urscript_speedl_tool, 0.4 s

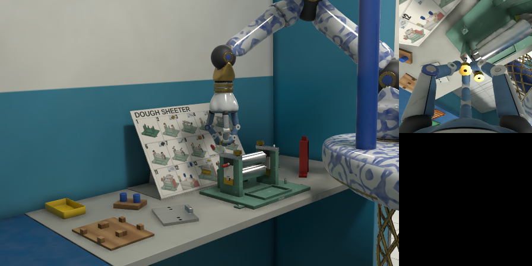R 67 233 1353, -2 100 0, 90 1 -43, 17, tips 0 -17 145, 14 9 145, -14 9 145. Base. Camera 407, 0 15 99, 100 3 0

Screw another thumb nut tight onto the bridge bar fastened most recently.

speedl(in_tool([0.005, -0.001, 0.004, -0.01, 0.01, -0.02]), a=5)
rq_move(250)
set_thumb([0.000, -0.019, 0.019])
set_index([0.024, 0.010, 0.027])
set_middle([-0.027, 0.008, 0.027])
set_base([0.000, 0.000, 0.000])
